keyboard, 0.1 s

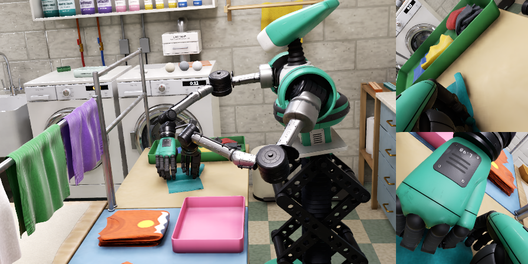R -143 651 1637, 4 100 -1, -10 0 -100, 48, tips 15 15 124, 21 78 126, 4 79 126, -13 79 122, -28 81 109. L -62 658 1628, -10 99 4, -10 3 -99, 0, tips 15 -37 125, 21 -54 125, 4 -49 126, -13 -47 121, -27 -49 109. Base. Camera 675, -2 29 96, 100 8 0

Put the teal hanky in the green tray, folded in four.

L> r3 j1
